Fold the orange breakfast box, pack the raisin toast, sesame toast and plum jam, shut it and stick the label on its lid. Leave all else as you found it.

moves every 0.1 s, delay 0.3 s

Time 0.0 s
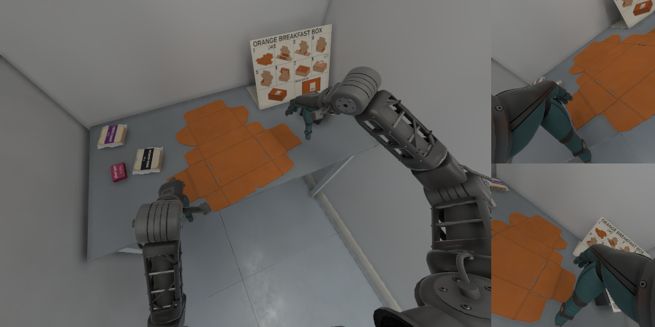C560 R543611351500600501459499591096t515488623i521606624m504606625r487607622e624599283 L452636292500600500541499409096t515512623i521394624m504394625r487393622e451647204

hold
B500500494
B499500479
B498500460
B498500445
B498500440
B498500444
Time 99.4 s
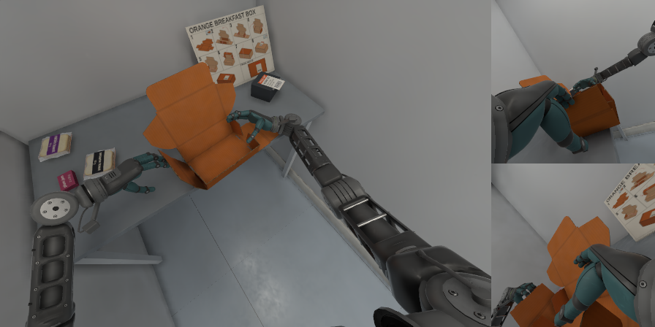C560 R495630364423503436438472573096t515487623i521606624m504607625r488607621e570622294 L431626309542585533448552433076t515499624i521408626m504407625r487407622e402630196

hold
hold
hold
R501502501500500499500
R502504502500499499500
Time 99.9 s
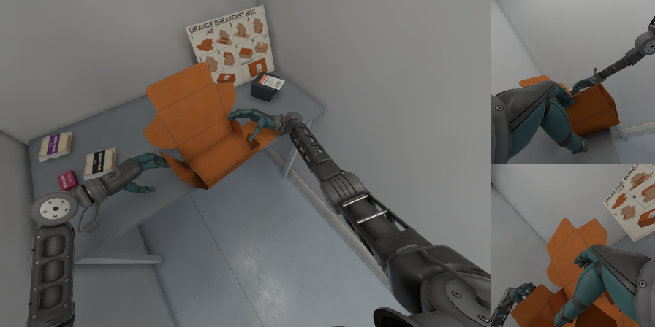C560 R495630364424503435437472573096t515487623i521606624m504607625r488607621e569622294 L431626309542585533448552433076t515499624i521408626m504407625r487407622e402630196

R502505502
R500504501
R500504500
R500505499
R500506499
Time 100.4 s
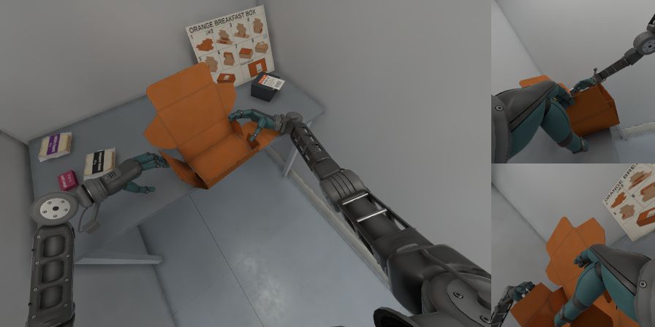C560 R496632365425504435436473572096t515487623i521606624m504607625r488607621e568620295 L431626309542585533448552433076t515499624i521408626m504407625r487407622e402630196

R500506499t498500500
R500500499500500500500t497500500
Rr497499501
Rt496499500r497499501
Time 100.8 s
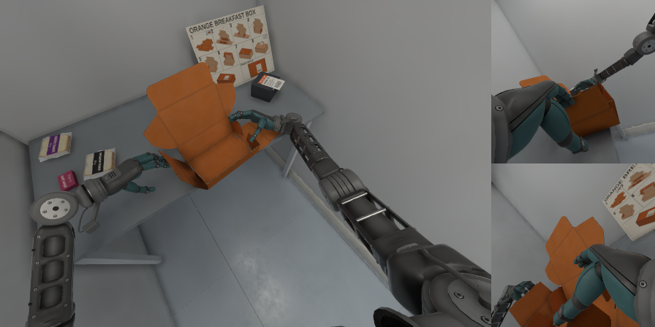C560 R496633365424504435436472572096t518488623i521606624m504607625r490608621e568620295 L431626309542585533448552433076t515499624i521408626m504407625r487407622e402630196

hold
Rr498498500
Lm501499501
Rt499501500
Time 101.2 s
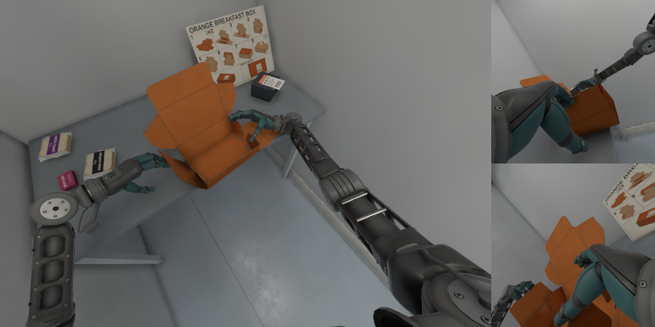C560 R496632365424504435436472572096t515487623i521606624m504607625r488608622e568620295 L431626309542585533448552433076t515499624i521408626m504407625r487407622e402630196

Rt500507502i500490502m500493500r499493500
R500503499t500516502i500483502m500488500r500488500
Rt500515501i500485501m500488500r500488500
R500503499500500500500t500511500i500490500m500488500r500504500 Lm500500499
Rt500508499i500491499m500488500
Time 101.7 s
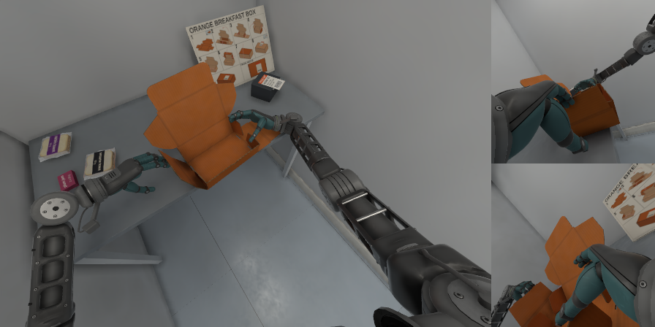C560 R496632365424504435436472572095t515491624i521600625m504603625r488602621e568620295 L431626309542585533448552433077t515499624i521408626m505407626r487407622e402630196

R500502500500500501500t500511500i500490500m500488500 Lm499500499
R500502500t499512500i500489500m500488500
Rt499511500i500488500m500488500
R500502499500500500500t499509500i500488500m500488500 L501500500
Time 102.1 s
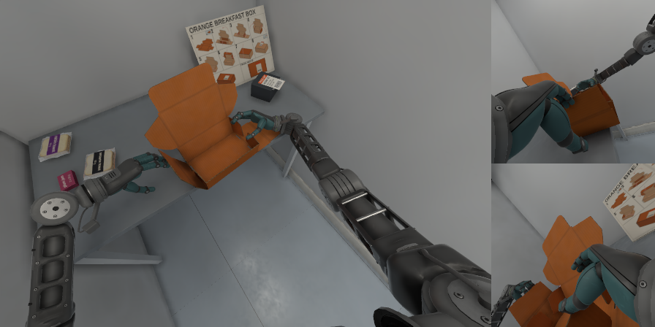C560 R496633365424504435437471572063t516507625i521584625m504587625r489603621e568620296 L431626309542585533448552433077t515499624i521408626m505407625r487407622e402630196

R500502499501500501500t499509500i500494500m500488500 L505500502500499500500
Rt500509500i500494500m500495500 L509500504500498500500m500500501
R500502499t500501500i500498500m500499500 L512501505500497500500
R500502499501500500500t501515495i500487497m500494498r498497501 L512501505500497500500
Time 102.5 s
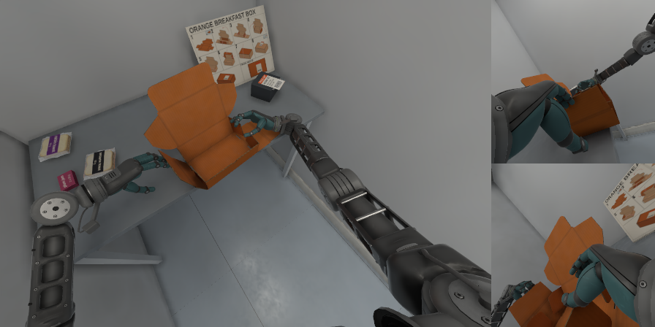C560 R496633365424504435437469571035t515520625i521569626m504571626r489604621e567619296 L431626309542585533448552433076t515499624i521408626m504407625r487407622e402630196

R500502499501500501500t503530488i500480493m500488496r499494501 L512501505m501500500
Rt504534485i499480492m500487495r499493501 L511500506500498500500
R500502499501500500500t502519492i499491496m500493498 L511499507
Rt499483507i500512504m500508504r499461499 L511499507
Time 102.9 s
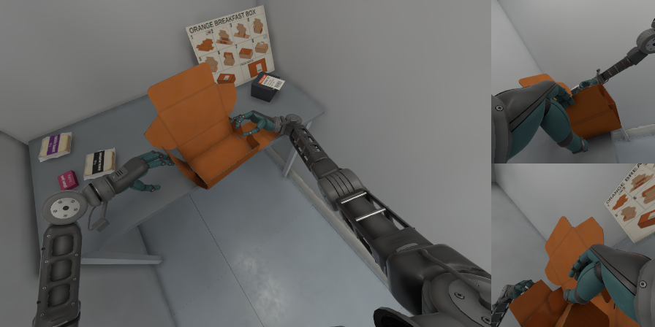C560 R496633365424504435437467571015t516532623i521560624m504565625r489604622e567619296 L436627311541585535450552431076t515499624i521408626m504407626r487407622e404631197

R500502499502500500500m500510504r498460499 L510499507i500499500
R500502499r499464495 L509499507
R500503499502500500500r500480493 L505499505
R500503499502501499500r500489495 L502500502499499500500
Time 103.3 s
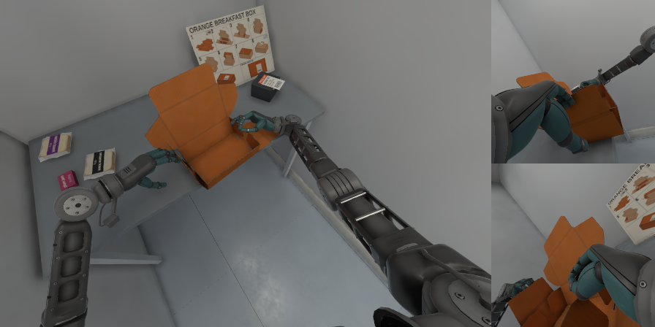C560 R496633365424505435438465570004t515541621i520559624m504560624r489579623e566619296 L440626314540585535451552430076t515499624i521408626m504407626r487407622e405631199

R500503499502501499500r499494497 L500500500
R501504498501501499500t500499500 Li499498499
R501505498502500500500r500499499
R501505498502501500500r500501500
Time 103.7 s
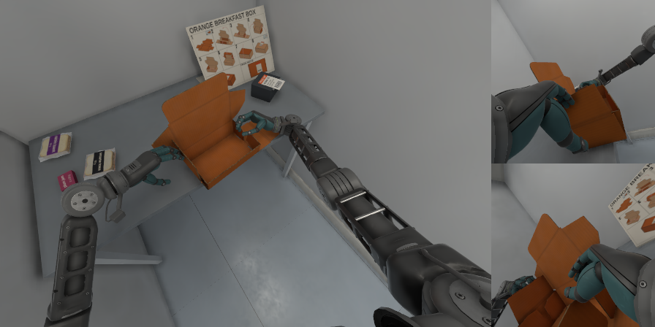C560 R496633365423507436439462569021t515529625i521565626m504565625r488554617e567620295 L442626316540585535452552429076t515499624i521408626m504407626r487407622e406631201

R500505498502501500500t499498500r500503501 Li500498500
R500505497502501500500r499505502
R500506497502501500500t497497500r499507503
R500506497502501500500t496496500r499508503
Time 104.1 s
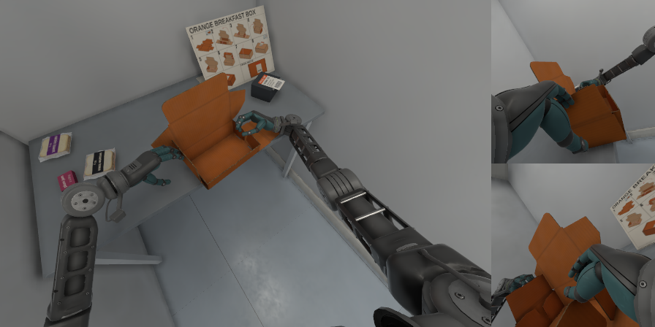C560 R496634364423509437439459568020t517530624i521565626m504565625r488554617e567620295 L442626316540585535452552429076t515499624i521408625m504407626r487407622e406631201

R500507497502500501500t496495500r499508503
R501507497502500501500t495493500r499507502
R501507497501500501500t495492501r499505502 Li501499500
Rt494491501
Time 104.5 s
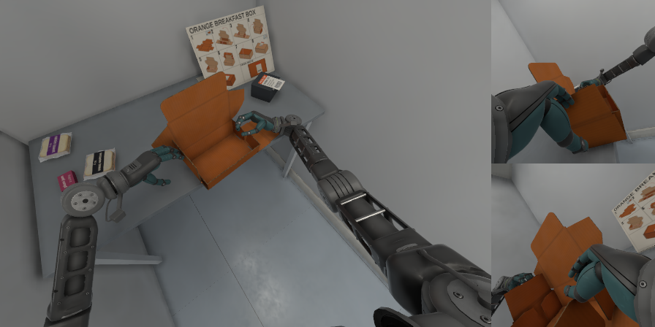C560 R496634364422512438440457567018t517532624i521565626m504565625r488563620e567620295 L442626316540585535452552429077t515499624i521407625m504407626r487407622e406631201

Rt494490501
Rt493489501r499500500
Rr499499500
Rt493488502r500498499
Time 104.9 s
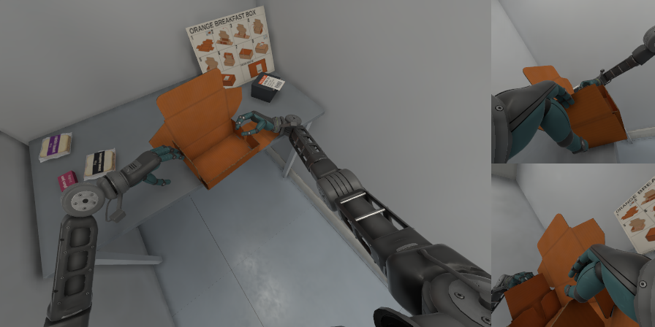C560 R496634365422512438441454566017t517533623i521565626m504565625r487569623e566620295 L442626316540585535452552429077t515499624i521407625m504407626r487407622e406631201

Rt493487502r500498499
Rt493487501r500498499 L502501498
hold
Rt493488500r500498500
hold
Li499500500
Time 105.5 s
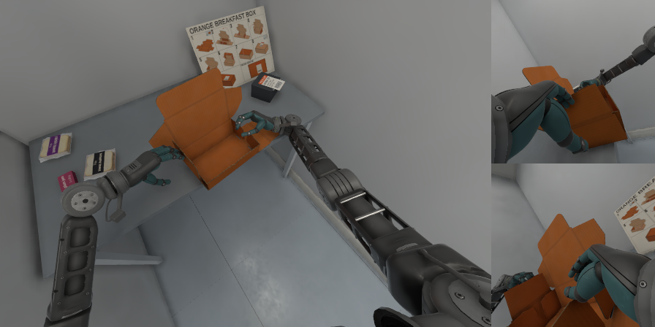C560 R496634365422512438440454566020t516530624i521565626m504565625r487567622e566619295 L442626316540585535452552429077t515499624i521407625m504407626r487407622e406631201

R501508495t493488500m500501500r499500500
R500504497494501497500t494475499i500512500m500513500r499513500
R499499499486501491500t494461496i500523499m500519500r499524499
R501498499485501490500t495461494m500519500r500525499
R502498499490500494500t498473494m500512500r500520498
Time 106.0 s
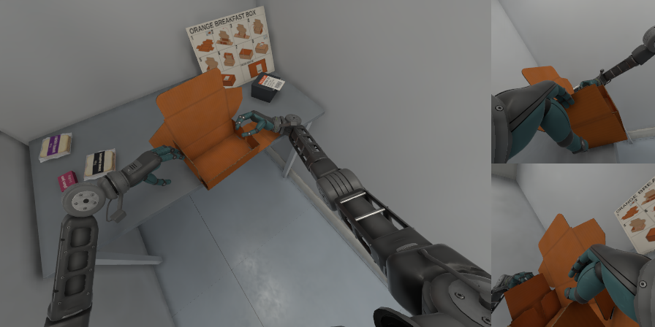C560 R496634365422512438440455566023t515528624i521566626m504566625r487566622e567620295 L442626316540585535452552429077t515499624i521407625m504407626r487407622e406631201

R502498500494500499500t502495499i500503500r501505500 Li501500500
R501499500496499500500t504511504r500498500
R502500499t504516505r500494501
R502500498498500500500t503515503 L500500499i500499500
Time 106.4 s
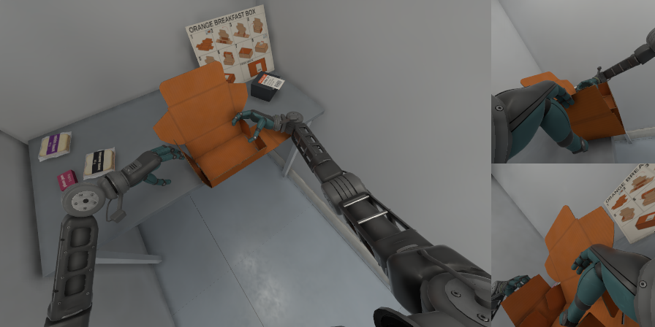C560 R496633365423510437437473572086t510486619i521588625m504587625r487595621e570622294 L442626315540585535452552429077t515499624i520407625m504407626r487407622e406631201

R502501498497500500500t502509501r500497501
R502501498r500497500
R502501498497499501500r500498500
hold
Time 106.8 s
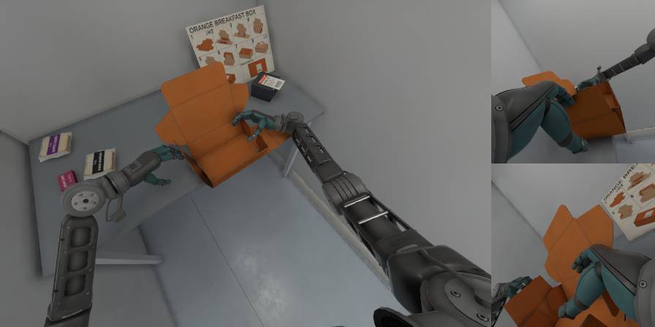C560 R496632364424508436436475573070t514503624i521588625m504588625r488590621e571623293 L442626315540585535452552429077t515499624i521407625m504407626r487407622e406631201

R501501498497500501500
R501501498497500500500
R502502498
R502502498r499500501
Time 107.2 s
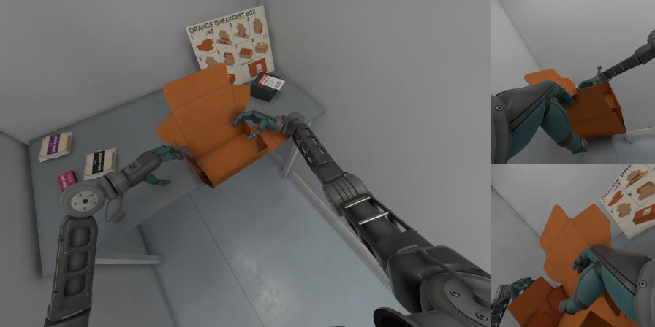C560 R497632364424505435436476573067t515505624i521588625m504588625r488588621e571623293 L442626315540585535452552429077t515499624i521407625m504407626r487407622e406631201

R501502498498500499500
Rr498500500
R501503498500500501500r498499500
R501505498503500504500
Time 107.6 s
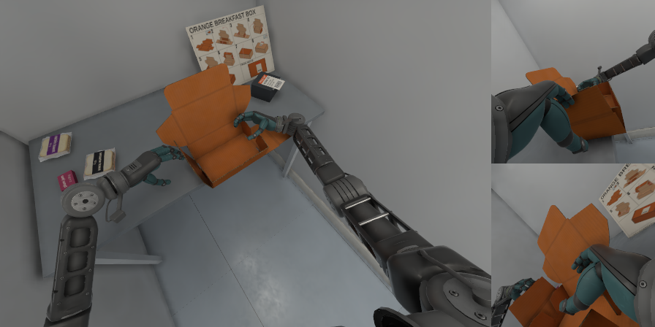C560 R498632363424504435436478573067t515505624i521588625m504588625r488589622e572624292 L442626315540585535452552429077t515499624i521407625m504407626r487407622e406631201

R501506498504500504500
R500506498
R500505499500500501500
Rr498500500
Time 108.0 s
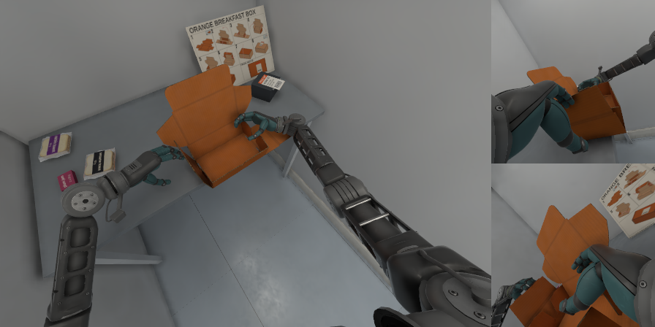C560 R498633363424504435437474573067t515505624i521588625m504588625r488589622e571624292 L442626315540585535452552429077t515499624i521407625m504407626r487407622e406631201

hold
hold
R500500499500500500500
hold
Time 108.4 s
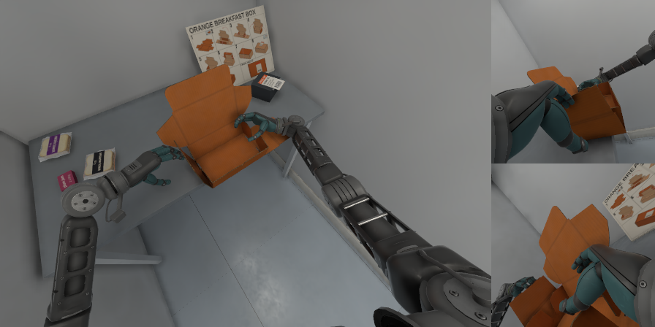C560 R498633363424504435437471572067t515505624i521588625m504588625r488589622e571624292 L442626315540585535452552429077t515499624i521407625m504407626r487407622e406631201

hold
hold
R500500500500500500500
hold
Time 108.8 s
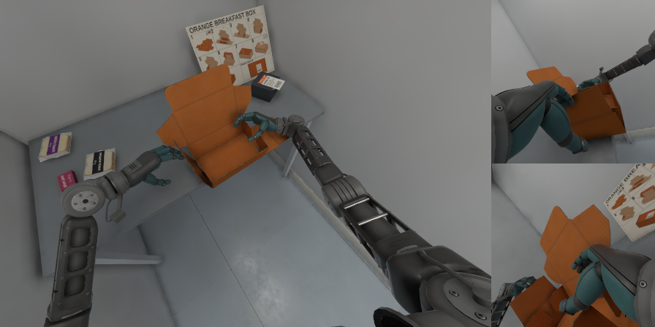C560 R498633363424505435437470572067t515505624i521588625m504588625r487589622e571624292 L442626315540585535452552429077t515499624i521407625m504407626r487407622e406631201

hold
Rr500499499
Rt500498500i500502500m500502500r500501499
Rt500486500i500514500m500514500r500515500 L496503497501502500500
Rt500483499i500517499m500518500r500522500 L491506493501505500500
R500498499498500499500r501520499 L486509489500506500500
R501494498497500499500i500505499r501511498 L485509488500506500500
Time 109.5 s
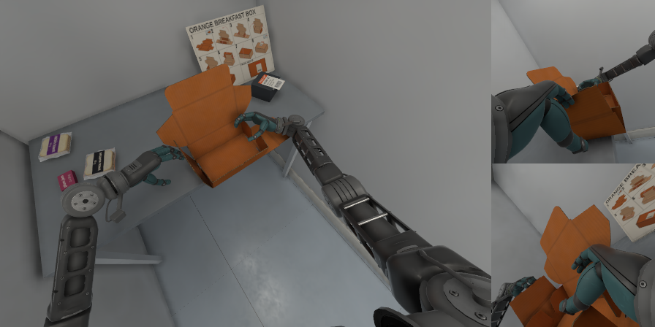C560 R498633363424505435437470572070t515504624i521589625m504589625r487590621e571624292 L442626315540585535452552429077t515499624i521407625m504407626r487407622e406631200

R505492499497501499500r501502499 L489507492500505500500
R509493500498502499500r500496501
R512495501498503498500r500495501 L500500500
R514496501497504498500r500496501
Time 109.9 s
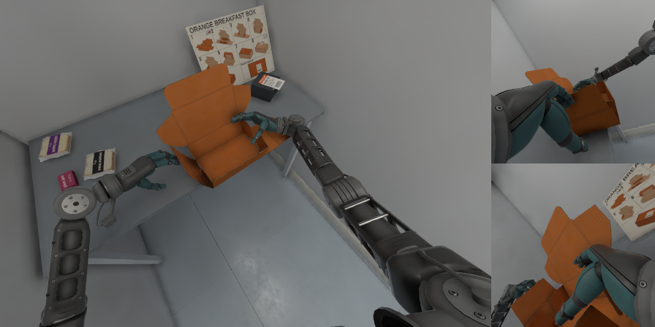C560 R498631362424504435437472573096t515489623i521606624m504606625r487613620e573625291 L437629311542585532446552434077t515499624i521407625m504407626r487407622e404631198

R514500501497505498500 Lm499500500
R511503500498504499500
R507503500499502499500
hold
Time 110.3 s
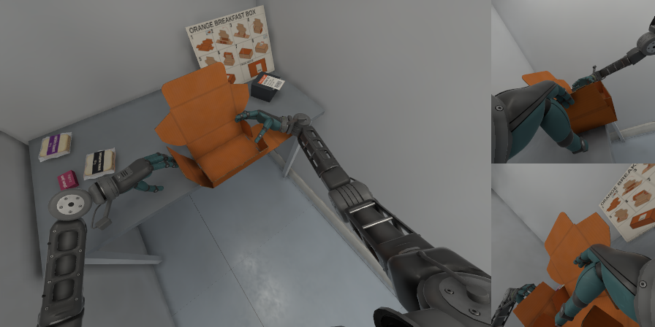C560 R503629363421504439440476576096t515488623i521605624m504606625r488608621e579628287 L436630311543585532445552435077t515499624i521407625m504407626r487407622e404631198

hold
hold
Lm501499500
hold
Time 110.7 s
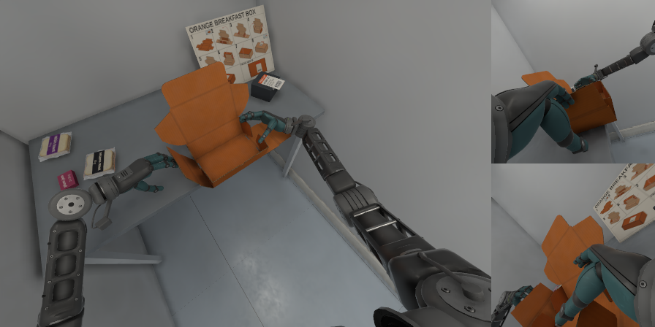C560 R506630363419504441442478578096t515488623i521605624m504606625r488607621e580628286 L437630311543585532445552435077t515499624i521407625m504408626r487407622e404631198

hold
L499500502
hold
hold
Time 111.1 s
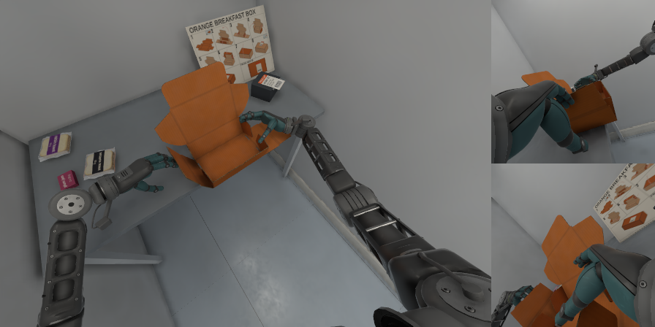C560 R505630363419504441442478578096t515488623i521605624m504606625r488607621e580628286 L437630311543585532445552435077t515499624i521407625m504407626r487407622e404631198

Lm499500500
L500500500
hold
R500501501500500501500
R501504501501501502500
R501505501
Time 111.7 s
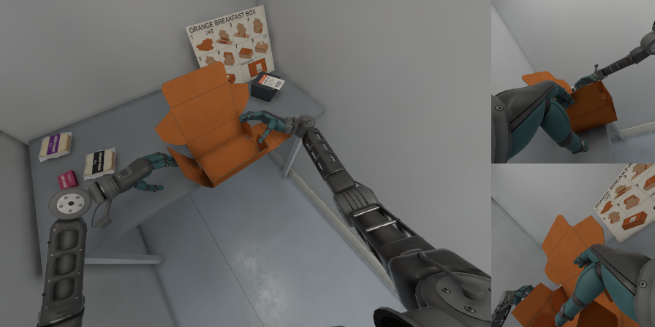C560 R505630363419504441442478578096t515488623i521605624m504606625r488607621e580628286 L436630311543585532445552435077t515499624i521407625m504407626r487407622e404631198

R501506500
R501505500
R500505500500500500500
R500504500r497499500 Lm501500500
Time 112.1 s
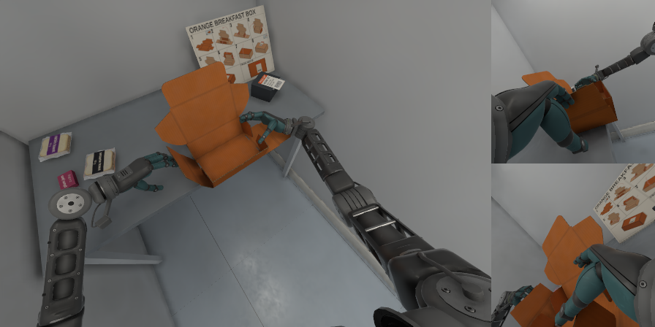C560 R506632363419503442443476579096t515488623i521605624m504606625r488607621e579628286 L436629311543585532445552435077t515499624i521407625m504407626r487407622e404631198

hold
hold
R500505500501500500500t500506501i500497501m500497500r497495501
R500507500502500501500t500516501i500488501m500488500r497487501
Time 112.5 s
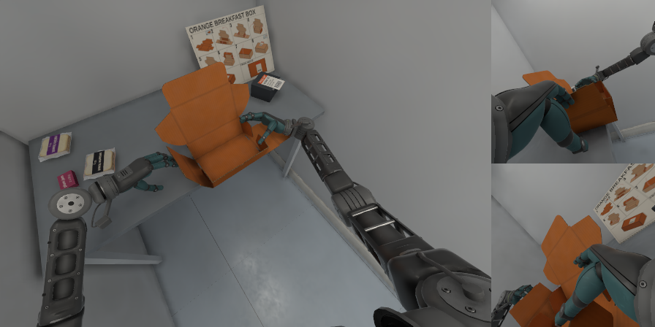C560 R506632363419503442443475578096t515488623i521605624m504606625r490607621e579628287 L436629311543585532445552435077t515499624i521407625m504407626r487407622e404631198

R500507499501500501500i500488501r498499500
R500506498500500501500t498512500i500490500m500488500 L501500500m499499499
Rt498512500i500491499m500488500 L505498502
Rt498513500i500490500m500488500 L509496505
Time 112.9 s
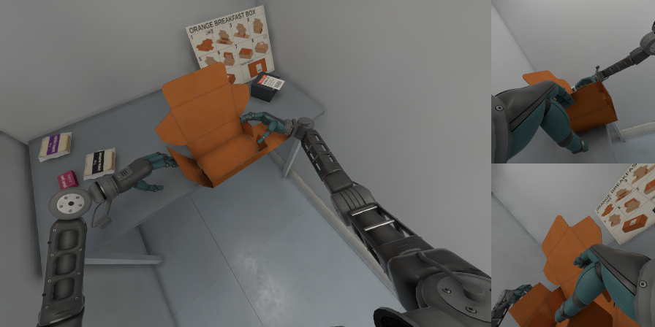C560 R506633364419504442443472578083t517499625i521596626m504599625r490599622e578628287 L436630311543585532445552435077t515499624i521407625m504408626r487407622e404631198

R499504499499499500500t498511500i500490500m500488500 L511495508500499501500m500499500
R499504499500499500500t499503500i500489500m500489500 L512495508
R499504499500500501500t499502500i500496500m500495500 L512496507
R499505499t499501500i500495500m500496500 L511496507
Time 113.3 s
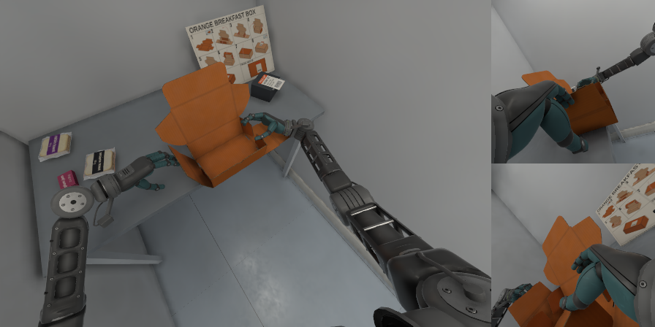C560 R506633363418503442444471577054t516514625i521584626m504584625r491606621e577628287 L439629313543585532445552434077t515499624i521407625m504407625r487407622e405631200

R499505498500500500500t499502500 L511497507
R500504498500500500500t499504499i500495499m500497499r497497501 L511498507499500500500
R500504498500500500500t500521495i500487497m500493498r497495502 L510498507
R499504499500500501500t502533489i500480495m500489497r497493502 L509498507
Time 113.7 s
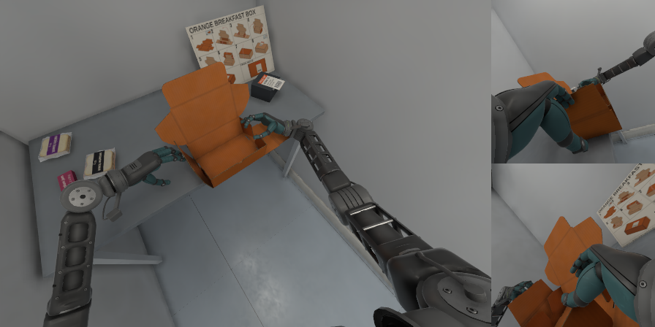C560 R506634363419503442444468577043t516518625i521576626m504576625r491606621e576628287 L443627316542585532445552434077t515499624i521407625m504407625r487407622e406630204

R499504499501500500500t501522493i500488497m500493498r497495501 L506499504
R499504499501500500500t498483504i500511503m500506502r498476500
R500504498501500499500i500516504r497474500 Lm500501500
R499504498501500499500r497476499
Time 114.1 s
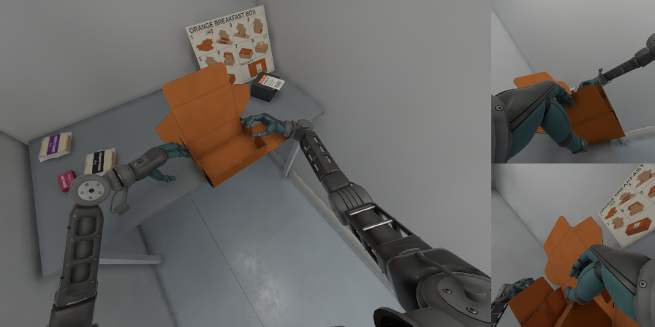C560 R506634363418503442445466576005t517543618i521559622m504567623r491602622e576628287 L447626319542585531445551434077t515499624i521407625m504407625r487407622e407630207

Rt497486502r497480496
R501501498500500500500t496488501r498485496
R501501498t495488501
Rt495489500r499497499
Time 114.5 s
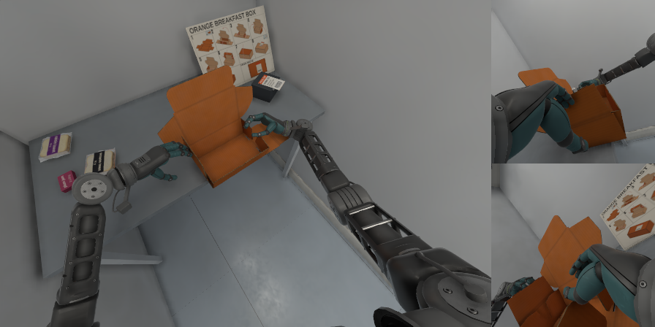C560 R505634363418505443445463575032t518526624i521573626m504574625r489575622e576628287 L447626319542585531445551434077t515499624i521407625m504407625r487407622e407630207

Rt495491500r499501501
Rt494493499r499504501
Rr499506502
R501508496r500506501
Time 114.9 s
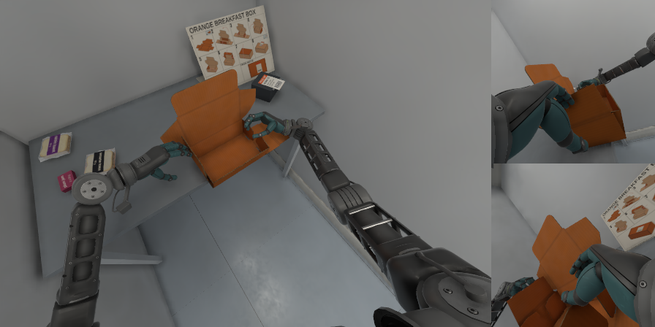C560 R505633364418505443445463575040t517519625i521574626m504575625r487563618e576628288 L447626319542585531445551434077t515499624i521407625m504407625r487407622e407630207

R501513494500500499500t494494499r500506501 L501501498
R501515493501501499500t493494500r500506501 L501501498500501499500
R501515493t491493500
R501513493t490491500r499504501
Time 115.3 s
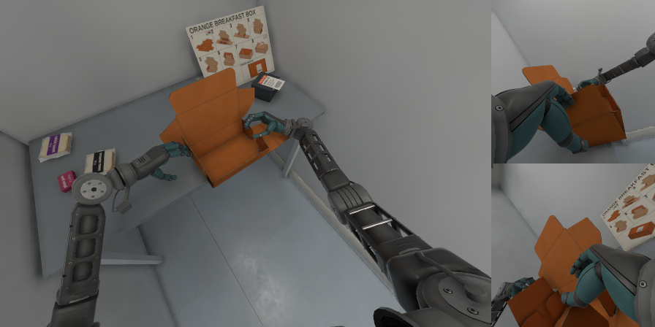C560 R505633364418505443445463575039t518519624i521574626m504575625r487570620e576628287 L447626319542585531445551434077t515499624i521407625m504407625r487407622e407630207

Rt489488500r499502501
R501512494499500500500t488487500
Rt487486499r499500501
Rt487486499
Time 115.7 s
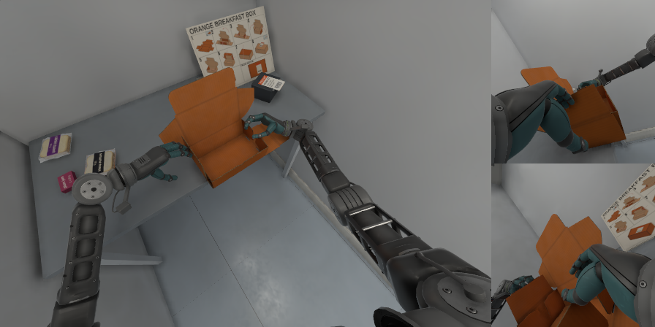C560 R505634363418507443445462575035t519524624i521574626m504575625r488576621e576629287 L447626319543585531445552434077t515499624i521407625m504407625r487407622e408630207

R501512493t487485499r499499500
Rt487484499
Rr498498500 L501502496
Rt487483498 L502502494
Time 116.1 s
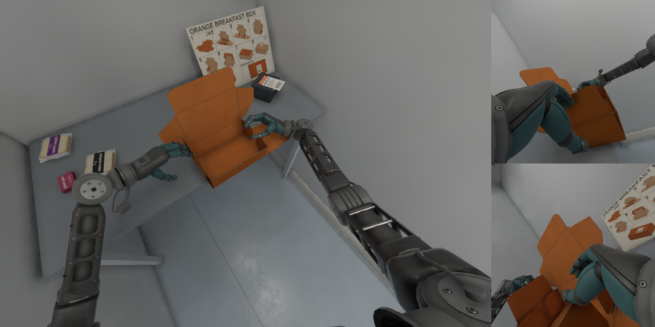C560 R505634363418508443445462574035t517524624i521574626m504575625r488577622e576628287 L447626319543585531445552434077t515499624i521407625m504407625r487407622e408630207

Rt487482498
Rt487482498
Rt487481498r499499499
Li500499499
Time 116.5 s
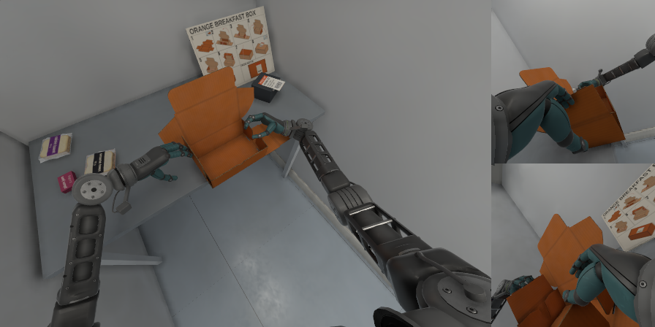C560 R505633363418508443445462574036t516523624i521574626m504575625r488575622e576628287 L448626318543585531445552434077t515499624i521407625m504407625r487407622e408631206

hold
Rt491485499
Rt492486499 L501502496i500499500
R502514492t493486499
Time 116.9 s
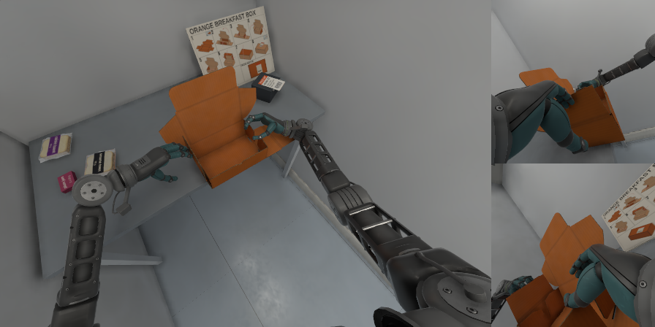C560 R505634363418508443445462574041t512518624i521574626m504575625r488575621e576628287 L448626318543585531445552434076t515499624i521408625m504407625r487407622e408631206

R503514491t493487499
R504515490t493487499
R504514490t494489499
hold
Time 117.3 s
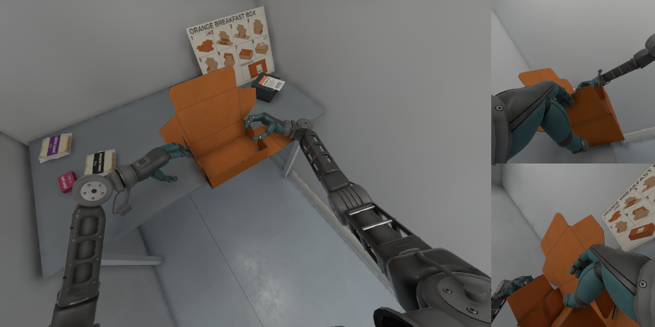C560 R505634363418508443445462574042t512516625i521574626m504575625r488575621e576628286 L448626318543585531445552434077t515499624i521407625m504407625r487407622e408631206

Rt494489499r498499501 Li501499501
Rr498498501
hold
Rt494489499
Rr498499499
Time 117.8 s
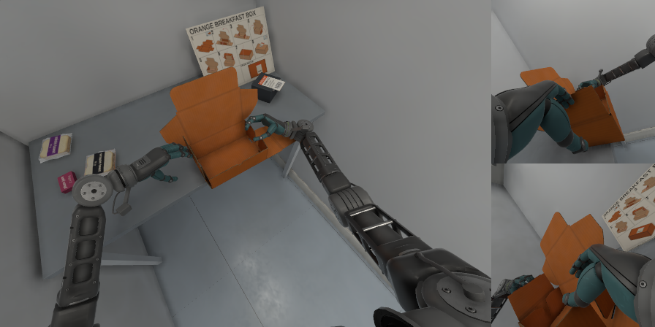C560 R506634362418508443445461574041t514518625i521574626m504575625r488576622e577629286 L448626318543585531445552434077t515499624i521407625m504407625r487407622e408631206

Rr499488500 Li500501500
hold
hold
hold
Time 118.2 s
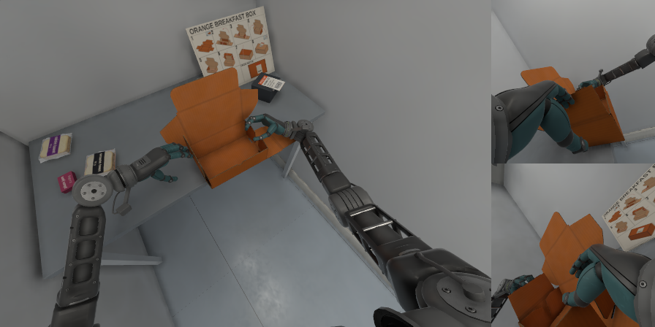C560 R506634362418508443445461574040t515519625i521574626m504575625r488575622e577629286 L448626318543585531445552434077t515499624i522407626m504407625r487407622e408631206

Li500499499
hold
Li499499499
hold
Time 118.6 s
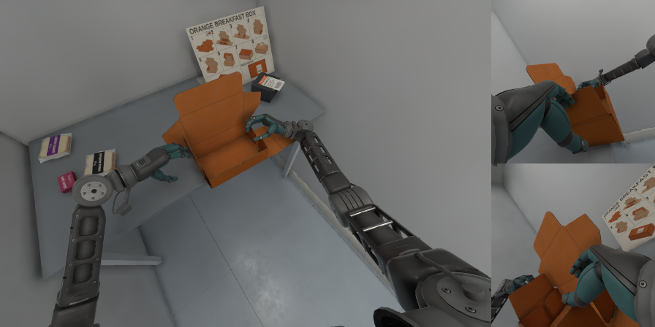C560 R506634362418508443445461574040t515519625i521574626m504575625r489565622e577629286 L448626318543585531445552434076t515499624i521408626m504407625r487407622e408631206

hold
L504501504500503501500i500499500
L507501510501506503500
L509501514501508504500
L509501514501508504500
L510503514499507504500
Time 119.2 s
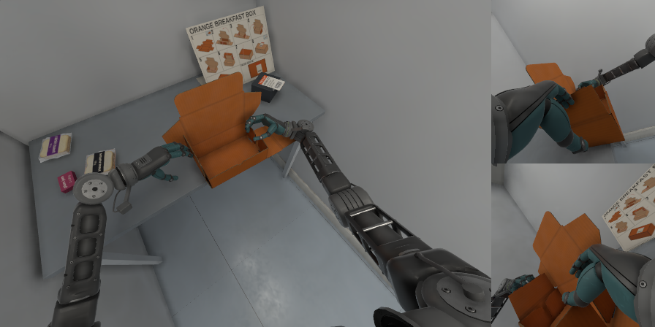C560 R506634362418508443445461574040t516519625i521574626m504575625r489565622e577629286 L449626321543585530442551437076t515499624i521408625m504407625r487407622e408630209

L511505514498506505500
L513509513497505508500i500498500
L514512512496503509500
L515515511496502509500i500498501
